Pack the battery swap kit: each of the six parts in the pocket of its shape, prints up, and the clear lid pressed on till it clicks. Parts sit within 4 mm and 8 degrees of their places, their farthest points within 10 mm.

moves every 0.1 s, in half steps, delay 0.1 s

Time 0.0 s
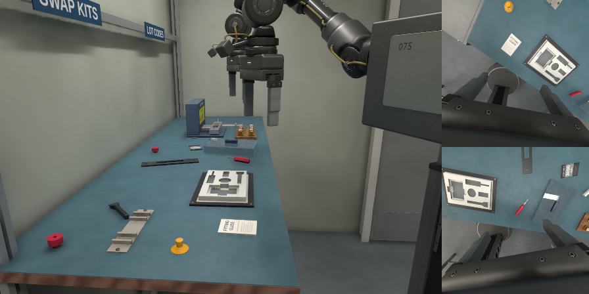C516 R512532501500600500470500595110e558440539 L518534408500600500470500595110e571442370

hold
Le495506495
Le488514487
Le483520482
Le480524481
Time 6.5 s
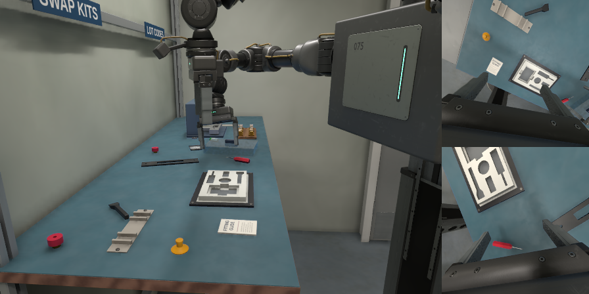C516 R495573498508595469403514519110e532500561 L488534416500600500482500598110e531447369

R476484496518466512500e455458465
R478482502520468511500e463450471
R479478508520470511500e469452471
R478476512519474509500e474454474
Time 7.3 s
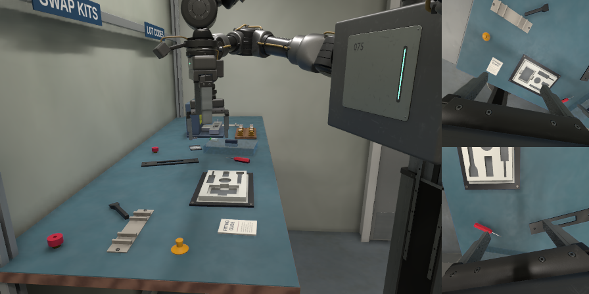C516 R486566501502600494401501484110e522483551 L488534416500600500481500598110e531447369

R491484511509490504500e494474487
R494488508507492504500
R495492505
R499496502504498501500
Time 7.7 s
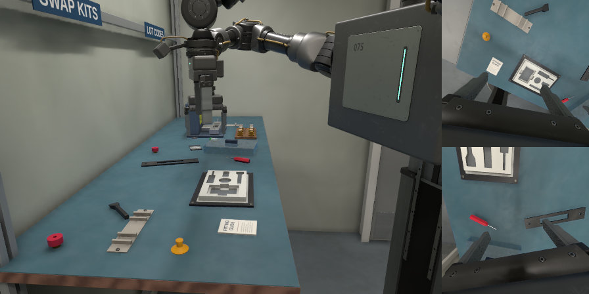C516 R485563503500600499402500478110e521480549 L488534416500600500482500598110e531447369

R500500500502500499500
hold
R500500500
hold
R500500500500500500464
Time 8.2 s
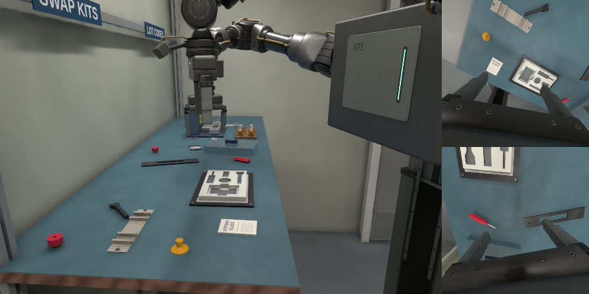C516 R484563503500600500402500478110e520479549 L488534416500600500481500598110e531447369

R501500502 L501500496
R498504507e504490501 L503498487500496500500
R494510522e510490506 L504498470500490500500
R488516539e514500513 L509496450500484500500
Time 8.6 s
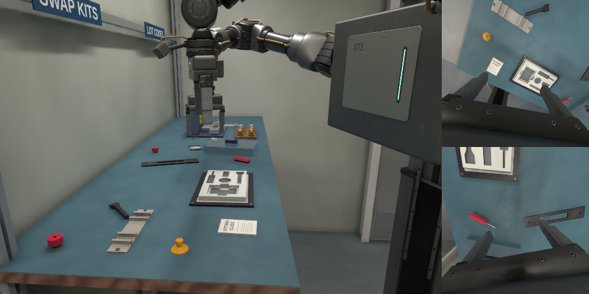C516 R484564504500600500402500478084e521478549 L488534414500600500480500598110e531446366

R482524563e521518525 L513496420500476500500
R477530583e527526530 L514498394500468500500
R474536601e529528531 L518500370500462500500
R470536608e526532528 L519500360500458500500
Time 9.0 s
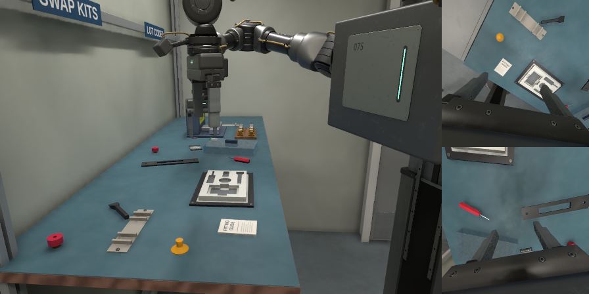C516 R480569517500600500402500478074e526483554 L491533398500600500463500593110e532444347

R469536612 L522500353500456500500
R467536615 L523500350500454500500
R470536608 L522500355499456498500
R473534597 L520500362499458498500
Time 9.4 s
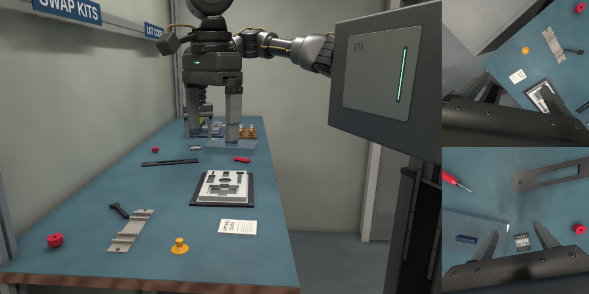C516 R474576539501600500402500478074e528488557 L495533369499600500437499578110e538444322

R478532577 L518502379499464498500
R482528555 L515502403498470501500
R490522532 L511500433498478501500
R495516518 L507500457498486501500
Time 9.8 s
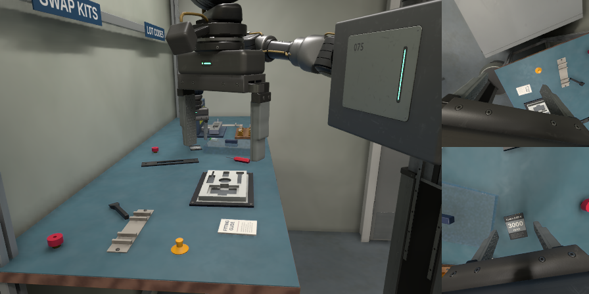C516 R470581552500600500402500478074e527491557 L498534349500600501422500562110e544445309

Re498514501 L504500478
L502500491500498500500
R500500500
hold
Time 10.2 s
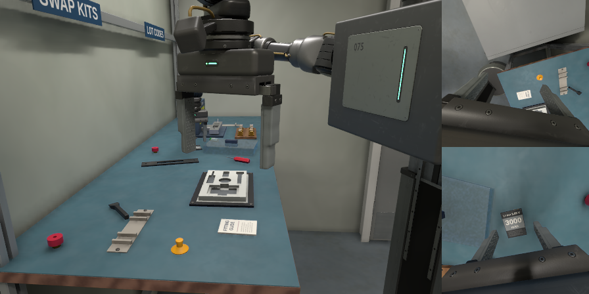C516 R470583554500600500402500478074e527493557 L499534343500600500418500557110e547446305

hold
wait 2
R501510498500500500486
R503520497
R503528497
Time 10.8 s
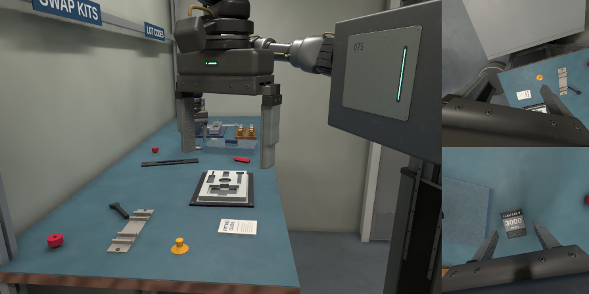C516 R470585554500600500402500478060e527494557 L499534343500600500418500557110e547446305

R502526499
R502520499
R502512499
hold
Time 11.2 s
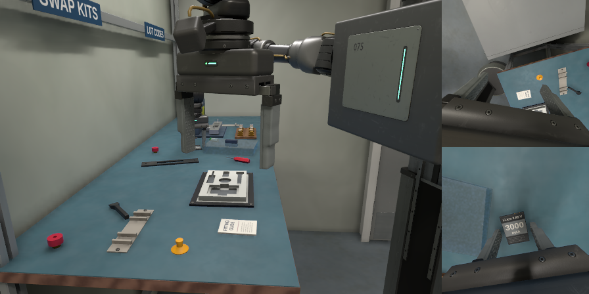C516 R470590554500600500402500478060e526496557 L499534343500600500418500557110e547446305

hold
R500500500
R500500500500500500485
hold
hold
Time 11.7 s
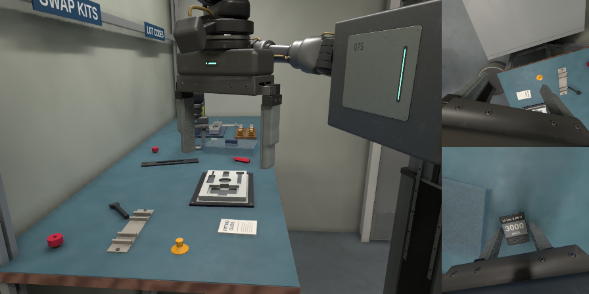C516 R470590554500600500402500478048e526496557 L499534343500600500418500557110e547446305

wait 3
R501486498500498500500
R502472493500494500500
R504454484500482500500
R507446471500468500500
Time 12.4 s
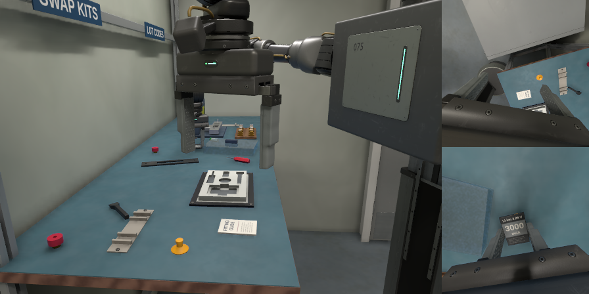C516 R470587553500600500403500476047e527494557 L499534343500600500418500557110e547446305

R510452452500450500500
R513466436500434500500
R517482425500420500500
R521492417500412500500
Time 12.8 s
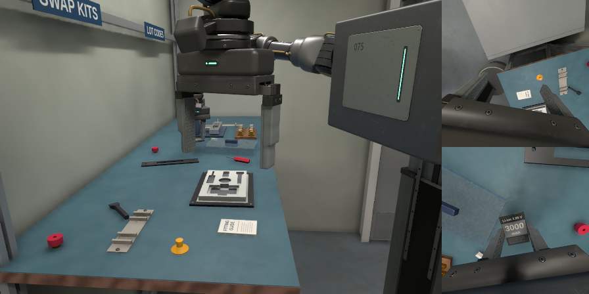C516 R473578543500600500418500443047e528490558 L499534343500600500418500557110e547446305

R521498411500406500500e486484487
R521500411500406500500
R521500411499406498500
R521500411498406499500
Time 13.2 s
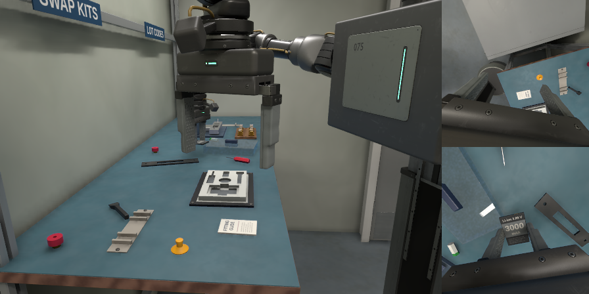C516 R477578526499600501468500405047e525488555 L499534343500600500418500557110e547446305

R521498411498406499500
R521500411500404500500e466482468
R521500409500404500500e463476463
R521498409500404500500
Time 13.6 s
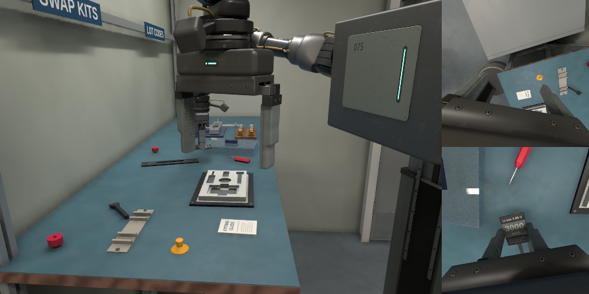C516 R481578509500600500532500405047e518484548 L499534343500600500418500557110e547446305

R521498409500406500500
R521500411500404500500
R521500411498406499500
R521498411498404499500e458480437
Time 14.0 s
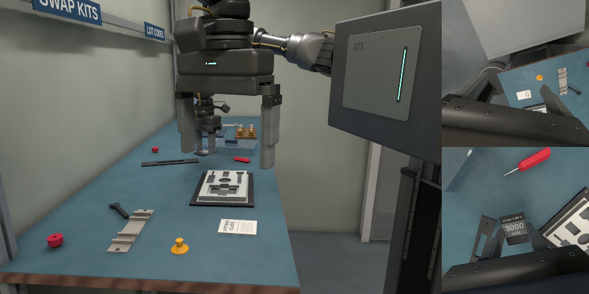C516 R485578492499600500583501444047e510482538 L499534343500600500418500557110e547446305

R523498409500404500500e456482429 Le502494506
R521498411500406500500e457484427
R521500411500406500500e458490424
R521500411500406500500e461488419
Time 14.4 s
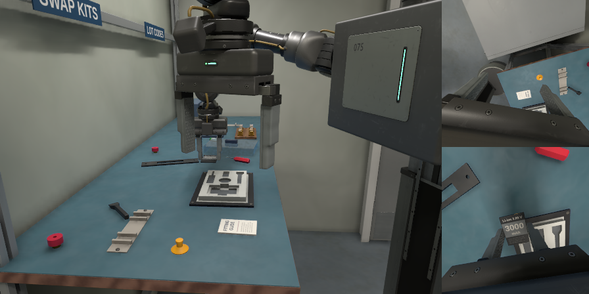C516 R489578474500600500600500506047e501479524 L499534343500600500418500557110e547445306

R521500411500404500500e464490416
R521498411500404500500e468492415
R521498411500406500500e472492414
R521498411500408500500e476492411
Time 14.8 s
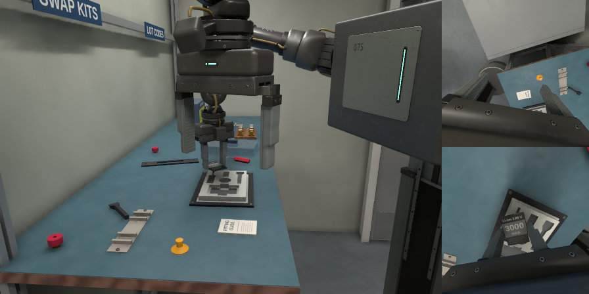C516 R493578459500600500581500559047e496477511 L499534343500600500418500557110e547445306

R519500418499412498500e481494416
R517500425499420498500e487494423
R513502442500436500500
R511502456498452501500
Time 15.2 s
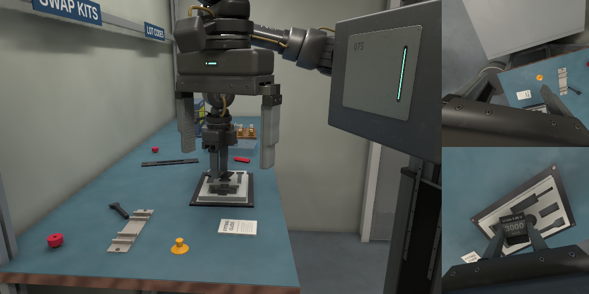C516 R497578441500600500528500596047e492476491 L499534343500600500418500557110e547445306

R507510473498472501500
R505518486498484501500
R501522496
R499518498
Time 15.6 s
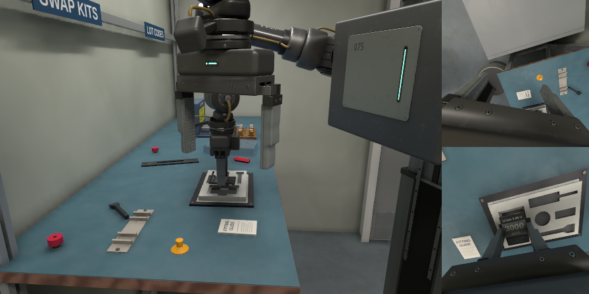C516 R498580436500600500509500600047e491478487 L499534343500600500418500557110e547445306

R500512500
hold
hold
hold
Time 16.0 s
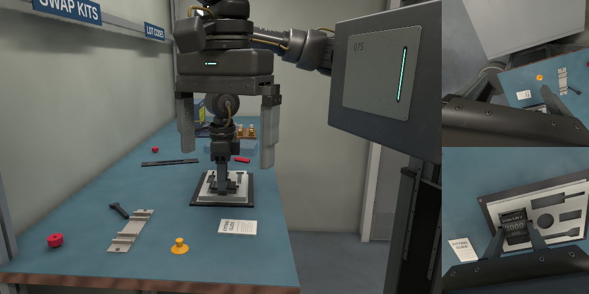C516 R498583436500600499509501600047e491480487 L499534343500600500418500557110e547445306

R500500500
hold
R500500500
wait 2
R502502501
R502506501
R502514501
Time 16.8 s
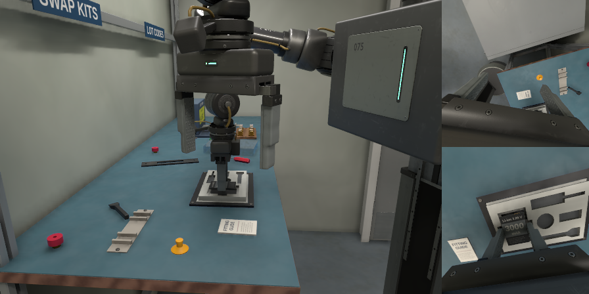C516 R498583436500600499509501600047e490480487 L499534343500600500418500557110e547445306

R502520499
R500522500
R500518500
R500514500
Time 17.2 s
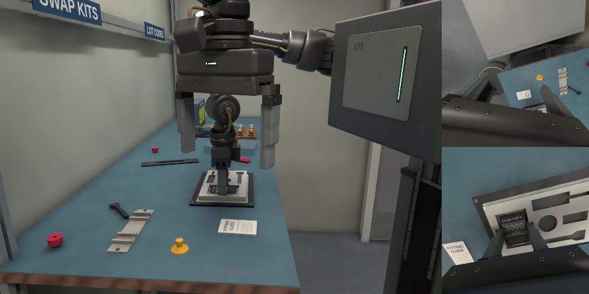C516 R498587436500600500510501600047e490483486 L499534343500600500418500557110e547445306

hold
hold
R502500499
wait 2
R500500500500500500504
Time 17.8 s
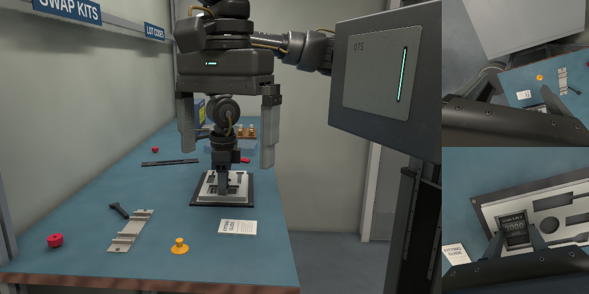C516 R499588436500600499510501600047e489484486 L499534343500600500418500557110e547445306

hold
hold
hold
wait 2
R500492500
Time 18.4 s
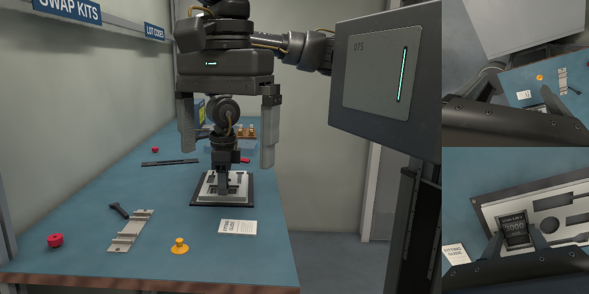C516 R499588436500600499510501600051e489484486 L499534343500600500418500557110e547445306

R501480502
R501460504
R500442508500502500500
R498420523502508499500
